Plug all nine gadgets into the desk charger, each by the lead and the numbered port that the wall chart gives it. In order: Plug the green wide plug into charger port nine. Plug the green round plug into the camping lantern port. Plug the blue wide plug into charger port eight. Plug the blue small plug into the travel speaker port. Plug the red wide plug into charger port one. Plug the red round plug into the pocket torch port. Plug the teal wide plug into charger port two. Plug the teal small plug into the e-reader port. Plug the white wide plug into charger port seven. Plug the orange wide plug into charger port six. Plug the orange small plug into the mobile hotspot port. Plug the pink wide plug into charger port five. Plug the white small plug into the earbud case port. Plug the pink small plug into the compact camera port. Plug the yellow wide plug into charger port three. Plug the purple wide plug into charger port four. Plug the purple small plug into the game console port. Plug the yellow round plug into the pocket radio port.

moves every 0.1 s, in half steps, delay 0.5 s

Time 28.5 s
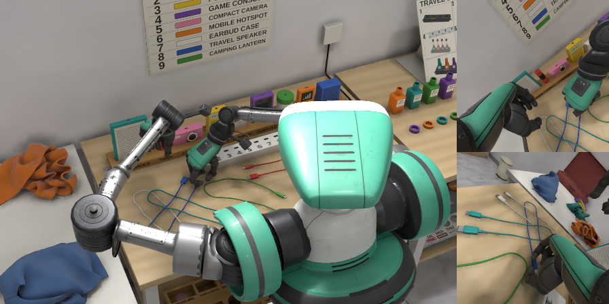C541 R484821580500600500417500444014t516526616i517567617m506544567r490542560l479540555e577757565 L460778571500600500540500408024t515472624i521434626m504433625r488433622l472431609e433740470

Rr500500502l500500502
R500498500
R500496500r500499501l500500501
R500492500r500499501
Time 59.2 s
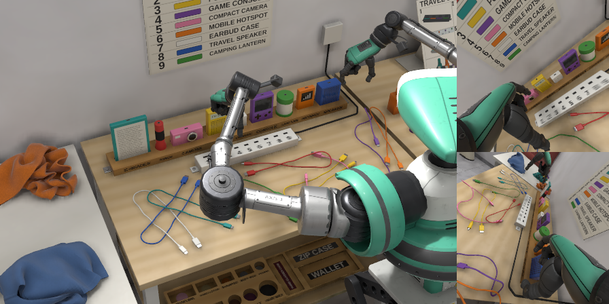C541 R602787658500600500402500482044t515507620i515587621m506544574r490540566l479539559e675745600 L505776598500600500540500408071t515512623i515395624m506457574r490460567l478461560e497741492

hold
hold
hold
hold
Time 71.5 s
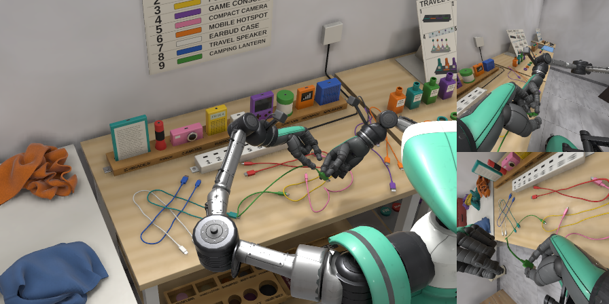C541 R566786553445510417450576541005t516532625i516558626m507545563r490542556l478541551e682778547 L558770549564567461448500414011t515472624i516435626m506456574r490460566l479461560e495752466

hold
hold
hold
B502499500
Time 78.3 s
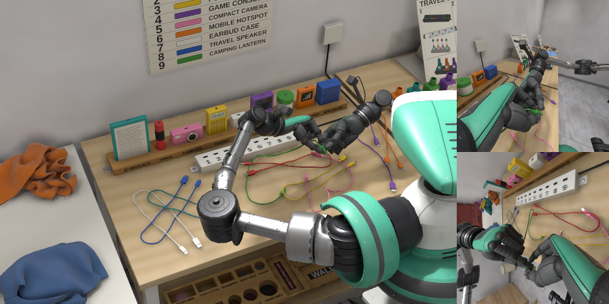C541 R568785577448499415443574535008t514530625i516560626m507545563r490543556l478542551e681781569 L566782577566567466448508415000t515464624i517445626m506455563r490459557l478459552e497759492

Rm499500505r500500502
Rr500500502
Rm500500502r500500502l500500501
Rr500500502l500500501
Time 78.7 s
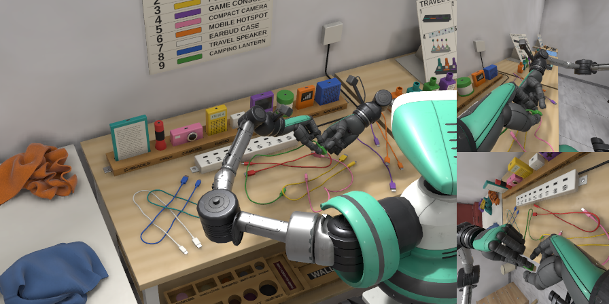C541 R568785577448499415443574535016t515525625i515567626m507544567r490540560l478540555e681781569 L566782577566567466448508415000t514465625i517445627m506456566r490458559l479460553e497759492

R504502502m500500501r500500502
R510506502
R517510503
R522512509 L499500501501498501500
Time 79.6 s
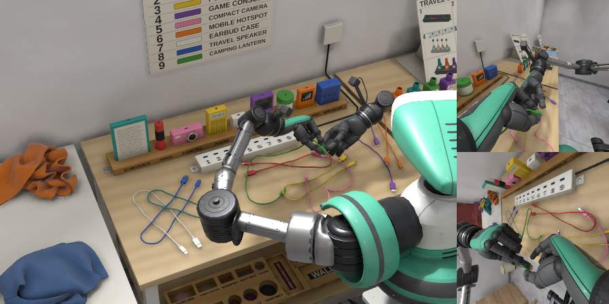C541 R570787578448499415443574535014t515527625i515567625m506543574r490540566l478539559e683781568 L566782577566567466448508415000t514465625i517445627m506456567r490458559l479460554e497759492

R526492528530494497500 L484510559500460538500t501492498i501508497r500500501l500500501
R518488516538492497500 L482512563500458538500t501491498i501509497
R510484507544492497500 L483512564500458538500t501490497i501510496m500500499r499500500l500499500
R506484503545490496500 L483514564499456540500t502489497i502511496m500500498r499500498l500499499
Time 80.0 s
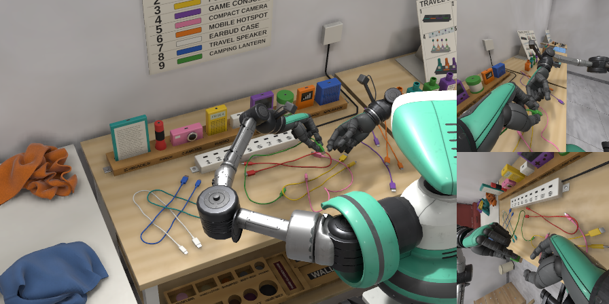C541 R578789585448501415442573536014t515527625i515567625m506543574r490540566l478539559e686781567 L564783581563573472456504410000t514465625i517445627m506456567r490458559l479460554e496757493

R506482503545490496500 L485514563500456541500t502488496i502512496m500500497l500499498e539446554
R508484503545492496500 L486514565500456541500t502487496i502513496r500499498e549448558
R507484502545492496500 L485514566501458540500m500499498r500499498l500500498e557456562
R507484502545492496500 L483516567500460538500i502514495m500499498r500499498
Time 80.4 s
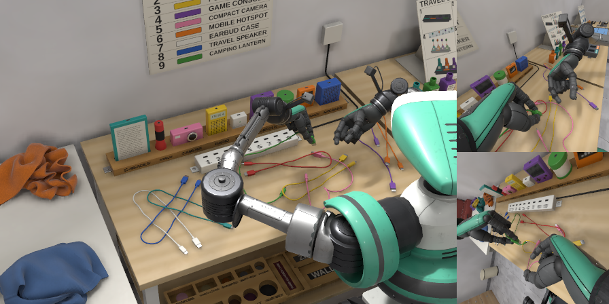C541 R583789590452522415442564550014t515527625i515567625m506543574r490540566l478539559e688778569 L560787594548587487483495402000t514464625i516445626m506456567r490458560l479460554e498748497

R507484502545492496500 L482518569500464535500
R508486500545492496500 L481520567500472527500
R508484500545490496500 L478526564501480518500
R507484499545490496500 L477532557500488511500
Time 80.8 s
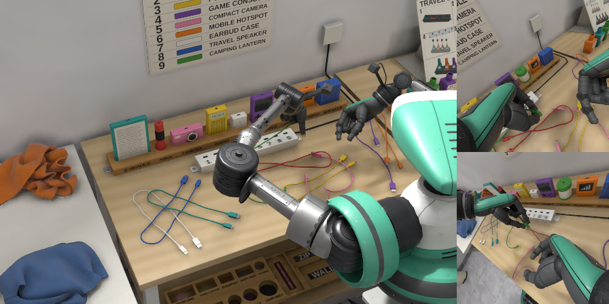C541 R585787591458549424440548564014t515527625i515567625m506543574r490540566l478539559e690773570 L556790608525597497514493401000t514464625i516445626m506456564r490458558l478459552e505738507

R506486500544492497500e519480496 L480534546
R504488499540494499500 L486532532
R504490499533494497500 L492528518
R503492497523494498500 L497522508t502488497i502512496l500499500
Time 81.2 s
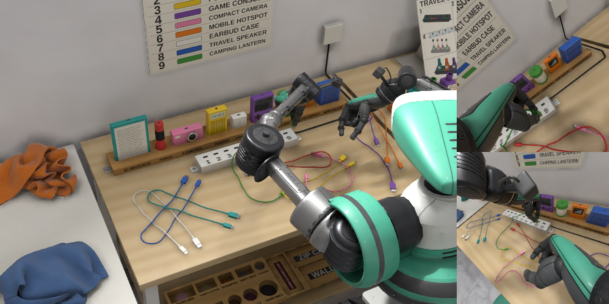C541 R586785592464572441437527572014t515527625i515567625m506543574r490540566l478539559e694769570 L552794621505600500537498407000t514464625i516445626m506455563r490457556l478459551e519735520

R503494500516496499500 L499514501t502492498i502509497
L500508500t502493498i501508498m500501502r500500501l501500501
R501500499 Lm500501503r500501502l501501502
Lm500501503r500501503l501501502
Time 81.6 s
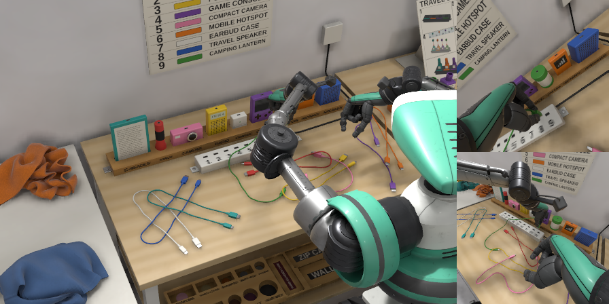C541 R588783593468587463433506574014t515527625i515567625m506543574r490540566l478539559e697765569 L548800630502600500540499408000t514464625i516445626m506455563r490457556l478459551e528740526

Lm500500503l501501502
L500500500503496500500
L501506501506486497500
L503510503509480495500
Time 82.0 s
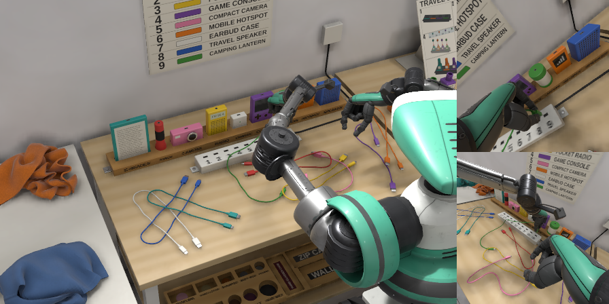C541 R588782593469591471431500572014t515527625i515567625m506543574r490540566l478539559e698765569 L548803631502600500540500408000t514464625i516445627m506455564r490457557l478458552e529742527

L504514502e504500502
L501514501
L501510501
L500508500
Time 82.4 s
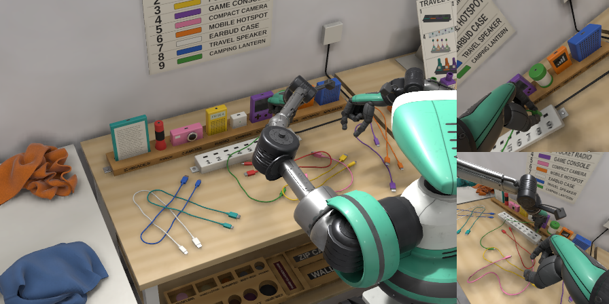C541 R588782593469591471431500572014t515527625i515567625m506543574r490540566l478539559e698765569 L548803631502600502542501409000t514465625i516446626m506456567r490458559l479460554e529742527

hold
L499500499
hold
hold
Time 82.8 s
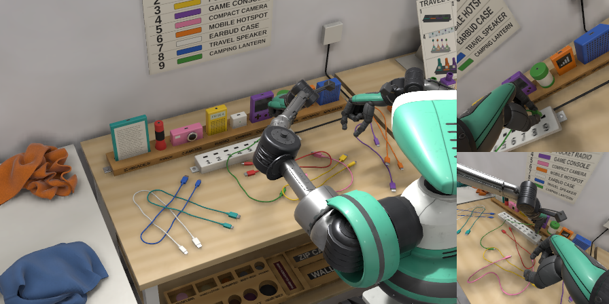C541 R588782593469591471431500572014t515527625i515567625m506543574r490540566l478539559e698765569 L548806632504600505549503413000t514465625i516446626m506456567r490458559l479460554e529743528

hold
L500502500500496500500t501491497r500500501
L500504500501494499500t501490497i501508497r500501500
L501506499m500500499r500500499
L499506499500496500500l500500499
L499506499
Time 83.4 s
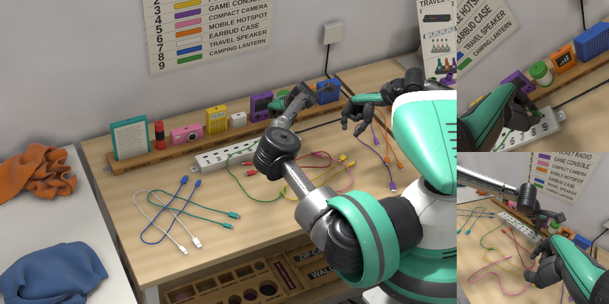C541 R588782593469591471431500572014t515527625i515567625m506543574r490540566l478539559e698765569 L548807632504600505549502413000t514465625i516446626m506456567r490458559l479460554e529743528

L500508500500498500500
L500510500500498500500
L501514499
L501512499500498500500t502490497i502511496m500500499r500499499
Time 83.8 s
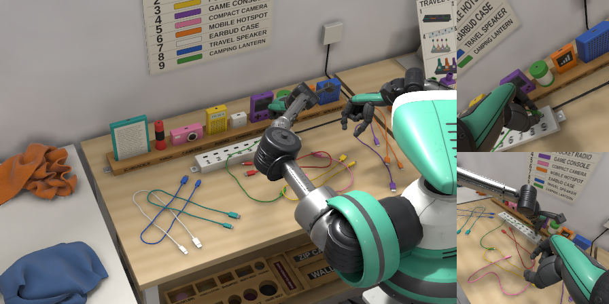C541 R588782593469591471431500572014t515527625i515567625m506543574r490540566l478539559e698765569 L548808632504600506551503414000t514465625i516446626m506456567r490459559l479460554e530744528

Lt502488497i502512496m500500498r500499498l500499499
Lt502487496i502513495m500500497
Lt502485496i502515495r500499498l500499498
Lt503484495i503516494
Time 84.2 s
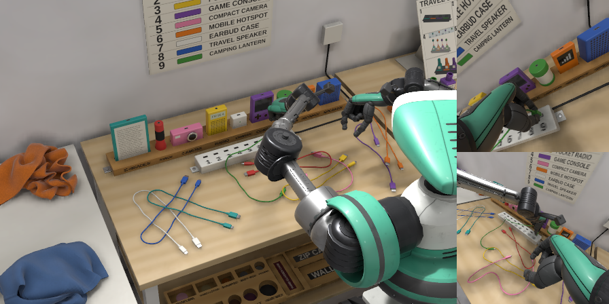C541 R588782593469591471431500572014t515527625i515567625m506543574r490540566l478539559e698765569 L548809632504600506553503415000t514464625i516445626m506456567r490458559l478460553e530745528

Li503517494m500499499
L499510499t503481493i504520492
L500512497499498499500t504472488i505528486
L500512497500496497500t505470487i506530485
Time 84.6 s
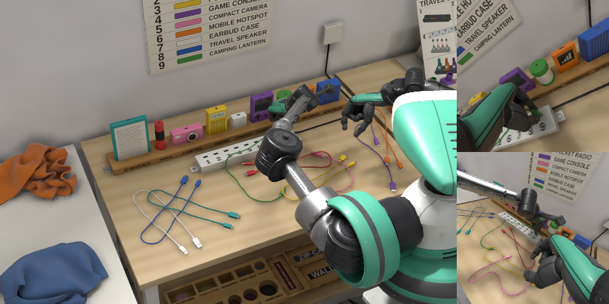C541 R588782593469591471431500572014t515527625i515567625m506543574r490540566l478539559e698765569 L548809632504600506553503415000t514464625i516446626m506456564r490457557l478459552e530745528

L500516497
L500518497
L500522497
L500524497
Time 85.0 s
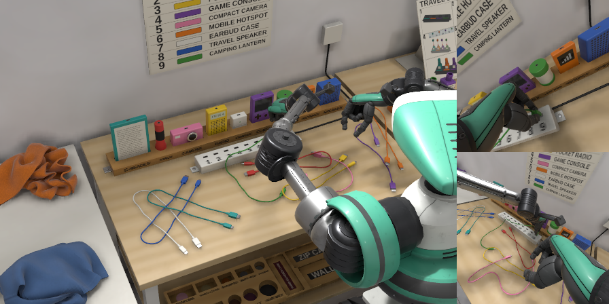C541 R588782593469591471431500572014t515527625i515567625m506543574r490540566l478539559e698765569 L548809632504600506553503416000t514464625i516446626m506455563r490457556l478458551e530745528

L500528497
L500528500
hold
hold
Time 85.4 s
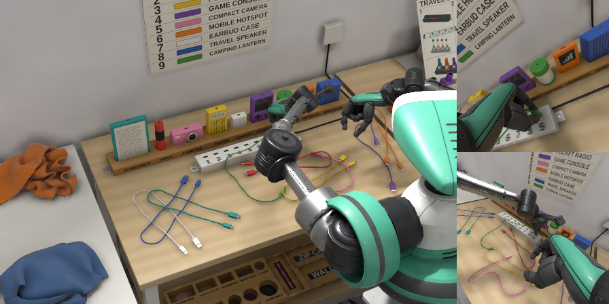C541 R588782593469591471431500572014t515527625i515567625m506543574r490540566l478539559e698765569 L548810632505600507555503416000t513463625i516446626m506455563r490457556l478458551e530745528

hold
L499512499
L499502499t504479491i504521490m500501502r500501502l500501501
L499502499t502495497i500503497m500502507r500504504l500501503
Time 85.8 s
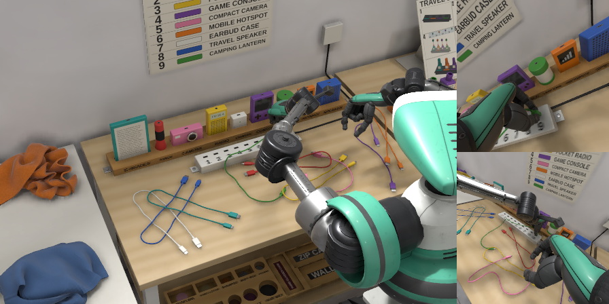C541 R588782593469591471431500572014t515527625i515567625m506543574r490540566l478539559e698765569 L548811632505600507555503416000t513463625i516446626m506455563r490457556l478458551e530746528

Lt502507500i499490500m500500507r500502508l501503506
L500496497t502508500i499488499m500500505r500501507l501502507
L499486499t502509501i499488500m500500503
L500472500t500504500i499495500m500500504r500500502
L502462496t500501500i500499500r500500501e493474496
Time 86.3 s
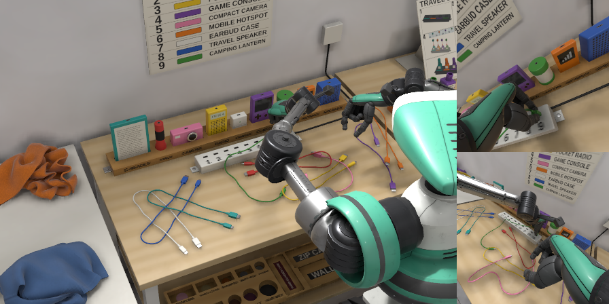C541 R588782593469591471431500572014t515527625i515567625m506543574r490540566l478539559e698765569 L548811632505600507555503416000t513463625i516446626m506455563r490457557l478459551e530746528

L509450481i500501500m500500502e481462488
L513442464e468454478
L506440442500502500500t500499500i500501500
L494444423499504501500
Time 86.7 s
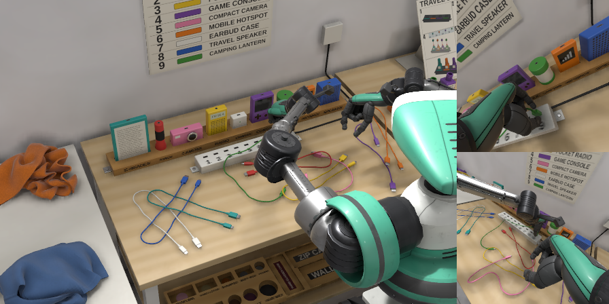C541 R588782593469591471431500572014t515527625i515567625m506543574r490540566l478539559e698765569 L548810631505600506555503416011t515471624i515435625m506456571r490460565l479461559e530745528

L474452410497506503500
L454456404496508501500
L433460401494510503500e419474406
L422462401494512503500e426476400
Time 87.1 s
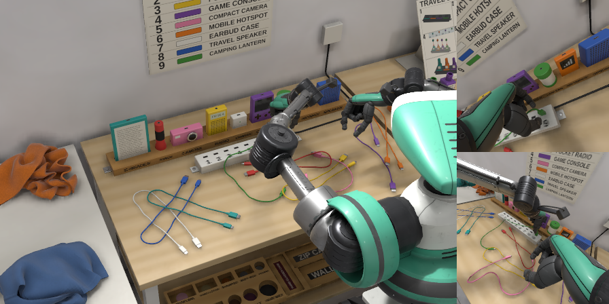C541 R588782593469591471431500572014t515527625i515567625m506543574r490540566l478539559e698765569 L549801628505600506555503416012t515472624i515434625m506456574r490460566l479461559e526739526

L419464401494512503500e432488394
L420466402494512503500e443496392
L427470412494512503500e454504398
L436474425494510503500e468504413
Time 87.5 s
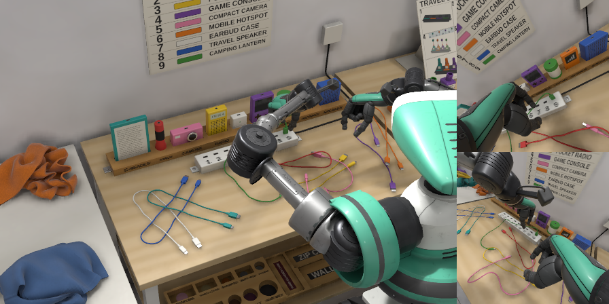C541 R588782593469591471431500572014t515527625i515567625m506543574r490540566l478539559e698765569 L545791611503600506552503415011t515471624i515434625m506456574r490460566l479461559e512731513

L454484445
L470486465496504501500
L486494483
L495496494
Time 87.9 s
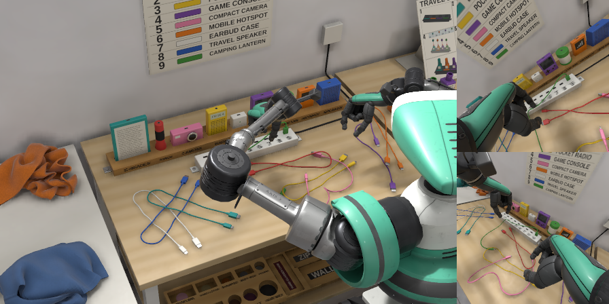C541 R588782593469591471431500572014t515527625i515567625m506543574r490540566l478539559e698765569 L529784591501600503545502411011t515471624i515434625m506456574r490460566l479461559e498728492

hold
hold
hold
Rt499496501i499505501
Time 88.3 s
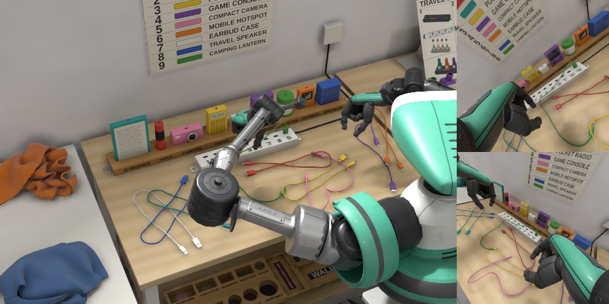C541 R588782593469591471431500572014t515527625i515567625m506543574r490540566l478539559e698765569 L518780579500600501540501409011t515471624i515434625m506456574r490460566l479461559e493729477

Rt499484502i499518502
Rt500471501i500528501
Rt501468498i501529498
Rt501477496i501519496
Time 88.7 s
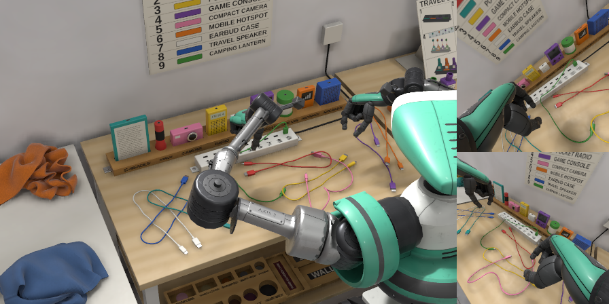C541 R588782593469591471431500572014t515527625i515567625m506543574r490540566l478539559e698765569 L518779579500600500540500408011t515471624i515434625m506456574r490460566l479461559e493729477

Rt500488497
Ri500505498
hold
hold
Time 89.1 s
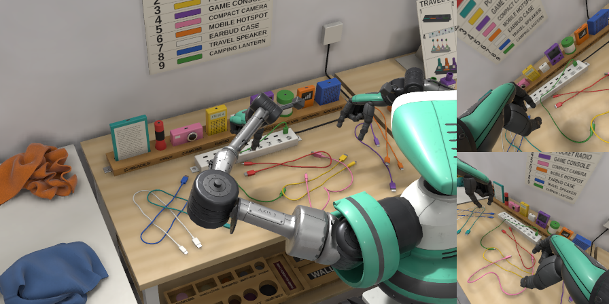C541 R588782593469591471431500572048t515505627i514592627m506543574r490540566l478539559e698765569 L518779579500600500540500408011t515471624i515434625m506456574r490460566l479461559e493729477

R490504495503500497500t500505501i500496500 L500496497502506496500
R478510488506500495500t500510501i500490500 L497492494499510490500
R456518476509500492500t500513501i500491500 L493486490499518482500
R437526468512500486500t500512499i500494498 L489478488498526474500
R421534459516500482500t500511493i500493490 L488474484498534466500
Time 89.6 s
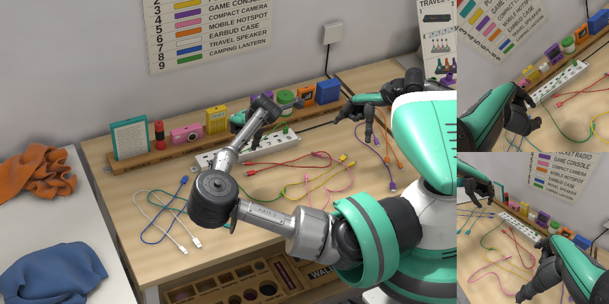C541 R588782593469591471431500572070t515488623i515601625m506543574r490540566l478539559e698765569 L518779579500600500540500408011t515471624i515434625m506456574r490460566l479461559e493729477

R411540454519500479500t500513484i500489482e398506529 L486470483497540462500
R406542451521500478500t501510484i501490484e386502524 L486470483497542459500
R406542451522500480500t501509490i502491492e379500514 L486466483497542459500
R407544450521500481500t501511496i501490498e378502504 L489468483496542457500
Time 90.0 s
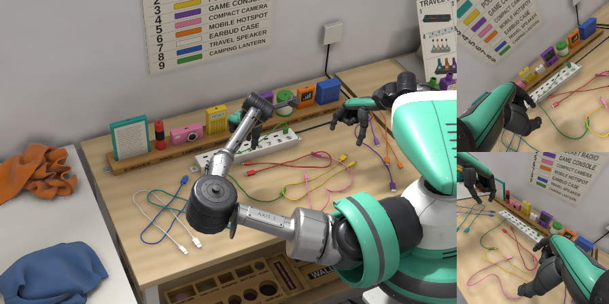C541 R582785590473593475431500572052t515500624i515590626m506543574r490540566l478539559e694766571 L518777577509600499531496405011t515471624i515434625m506456574r490460566l479461559e492731474

R410546450518500484500t501510499i501488500e383502494 L489468483496544457500
R414552452515500486500t501510499i501493500 L489470483497544459500
R418556456510500490500i501495500 L491470484499542457500
R429556459t500504500i500497500 L493474487497538462500
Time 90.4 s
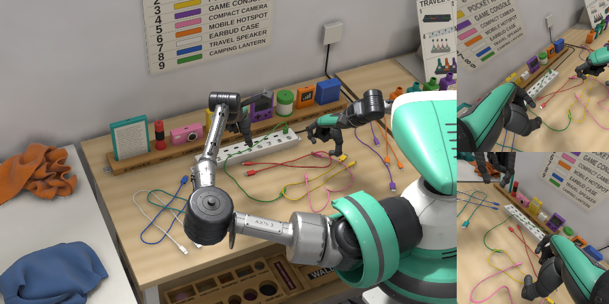C541 R565793582488598487431501572030t516515609i516577608m506543574r490540566l478539559e674767576 L516771574533594491502490401011t515471624i515434625m506456574r490460566l479461559e490734470

R443552465t499497500i500498499 L495478488498532469500
R461538476501500501500t500498499i501495498m500500499r500500499l500500499 L497482491498524477500
R474526483t500501500i500499500m500500501r500500501l501500500 L499488493499516484500
Rt500501500i500499500m500500501r500501500 L502494496499508493500
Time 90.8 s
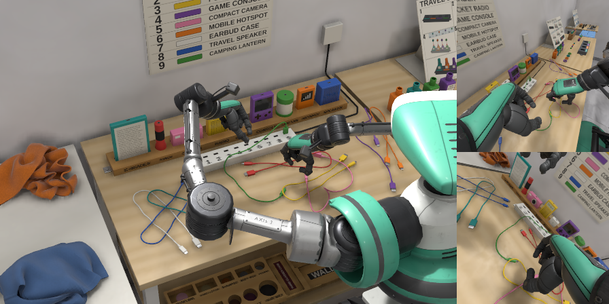C541 R547803572499600498431500572012t517527606i518566608m506543574r490540566l478539559e650768576 L514764570554581476469492405011t515471624i515434625m506456574r490460566l479461559e491737475

R497504497t500505499i500496499m500500498r500501498l500500499
Rt500501500i500500501m500501500r500501500l500500501
Rt501504499i501498499m500500499r500500499l500500499
Rt500500501i499503501m500500501r500499501l500500501
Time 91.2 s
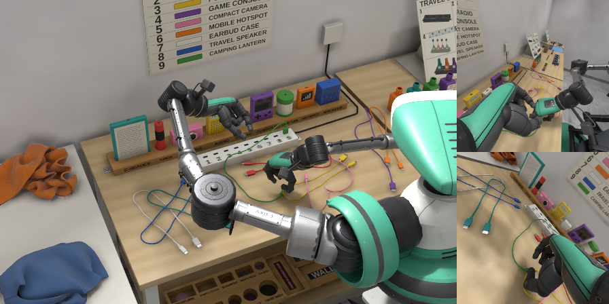C541 R536813566500600500431500572010t517528606i518561607m506543574r490540565l478539559e637772570 L514759567563568463450499414011t515471624i515434625m506456574r490460566l479461559e493740485

Rm500500501
Ri499502501r500500501
R501500501 L500498500
hold
hold
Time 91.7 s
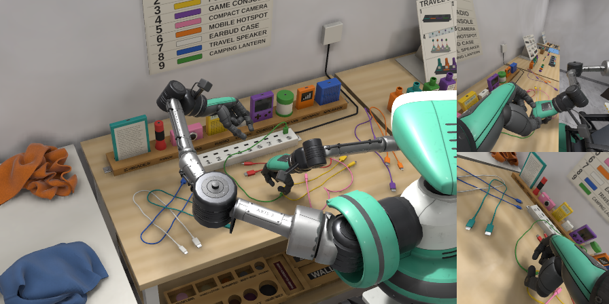C541 R535814565500600500431500572006t517531606i518560607m506544573r490541565l479539559e636773570 L514759566563567461448500415011t515471624i515434625m506456574r490460566l479461559e493740486

hold
R499506499
R497516500
R497528500
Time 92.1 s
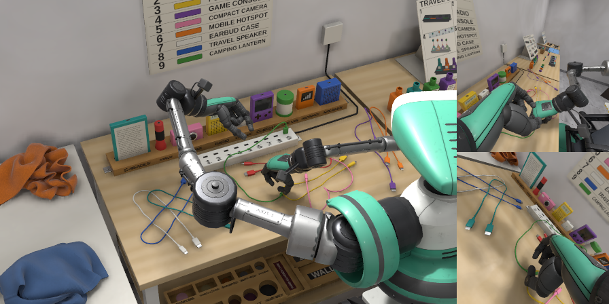C541 R536814566500600500431500572007t517531607i518562608m506544574r490540566l478539560e636773570 L514759567563567461448500415011t515471624i515434625m506456574r490460566l479461559e493740486

R497534500e500508497
R497540500e502510496
R497540500e500512494
R499534499
R499524499
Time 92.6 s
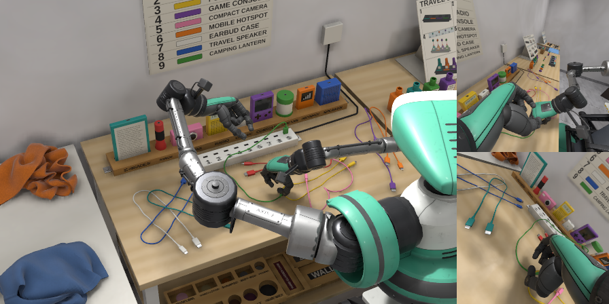C541 R535816566500600500431500572007t517531607i518562608m506544574r490540566l478539560e636773569 L514759567563567462448500415011t515471624i515434625m506456574r490460566l479461559e493740486

R501516499
R501512501
hold
hold
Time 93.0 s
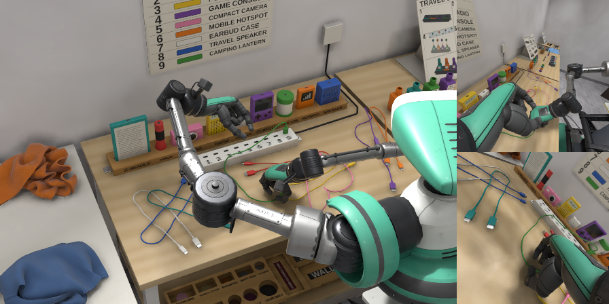C541 R535824566500600500431500572007t517531607i518562608m506544574r490540566l478539560e636775568 L514759567563567461448500415011t515471624i515434625m506456574r490460566l479461559e493740486

hold
R500506500t500503500i500498501
Rt500505500i500496501
R501506499i500496501
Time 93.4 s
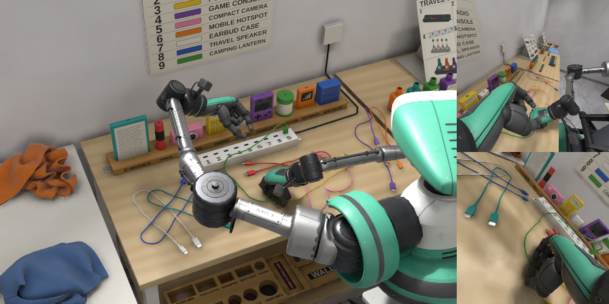C541 R534827566499600500431500572007t517531606i518562607m506544574r490540566l478539560e636777567 L514759566563567462448500415011t515471624i515434625m506456574r490460566l479461559e493740486

Ri500495500
Ri500495500
Rt500501500
Rt500502500i500496501
Rt500502500i500496501
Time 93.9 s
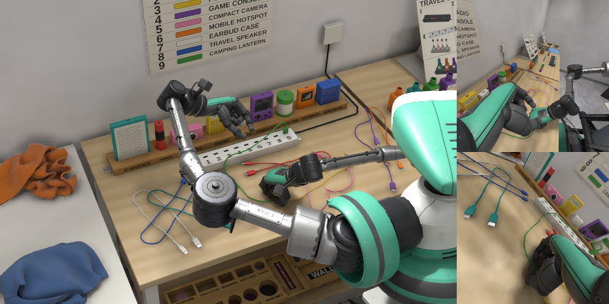C541 R534827566499600500431499572002t517535606i518560608m506544574r490540566l478539560e636777567 L514759567563567462448500415011t515471624i515434625m506456574r490460566l479461559e493740486

Rt500503500i500496500
Rt500504500i500496500
Rt501504500i501496500
Rt501505500i501496500
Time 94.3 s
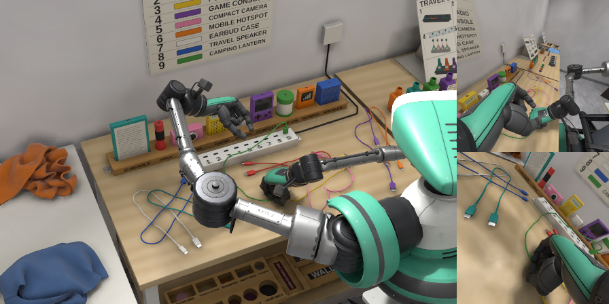C541 R534827566499600500431499572000t517537606i519556607m506544574r490540566l478539560e636777567 L514759567563567461448500415011t515471624i515434625m506456574r490460566l479461559e493740486

Rt501501499i500499500
Rt501505496i500495497m500500499r500500499l500500499
R500506497t501509494i501492495m500500497r500500497l501500497
R497502494t502511494i502491495
